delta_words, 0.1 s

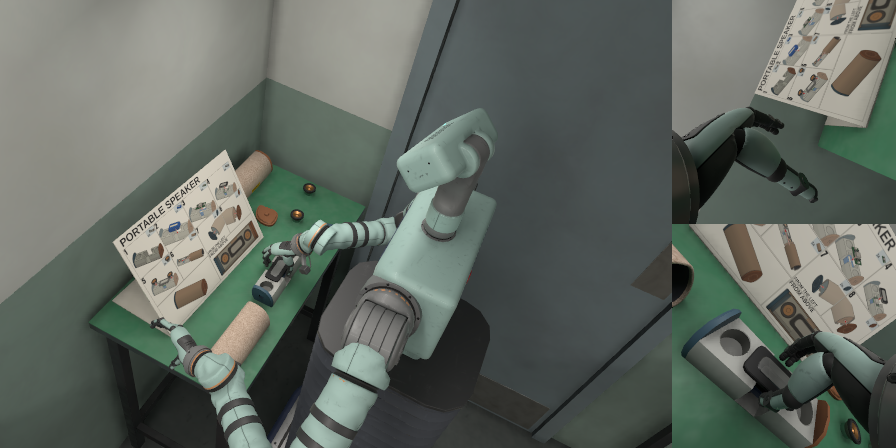R 52 1215 970, 0 100 1, -92 -1 40, 52, tips 13 7 105, 18 71 105, 4 71 105. L -185 1129 645, -58 79 19, 46 51 -72, 81, tips 13 10 103, 18 -89 104, 3 -89 105. Base. Camera 1263, 13 72 69, 98 -18 0

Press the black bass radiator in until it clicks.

R right 1 up 12 near 2 tipnear 1 close 4t500503500i500497500m500497500 L right 0 B500500500
